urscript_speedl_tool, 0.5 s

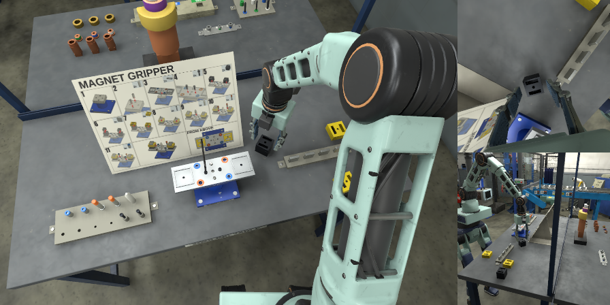R 112 758 435, 0 100 0, 86 0 -50, 65. Base. Camera 824, 0 89 46, 100 0 0

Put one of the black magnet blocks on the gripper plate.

speedl(in_tool([0.001, 0.000, 0.027, 0.00, 0.00, 0.00]), a=5)
rq_move(135)
set_base([0.000, 0.000, 0.000])
